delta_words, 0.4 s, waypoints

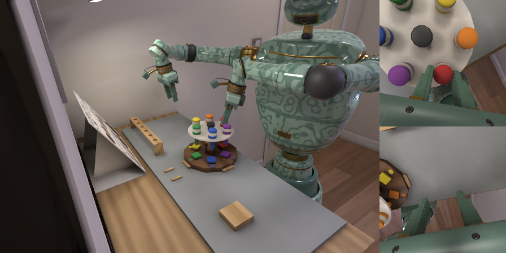R -97 339 985, 15 98 10, -54 0 84, 46. L 121 389 830, -28 96 5, 19 0 98, 30. Base. Camera 550, -2 45 89, 100 5 0

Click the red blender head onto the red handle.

R left 2 down 1 tipaway 0 L left 2 down 12 near 2 tipaway 0 close 11 B500500500
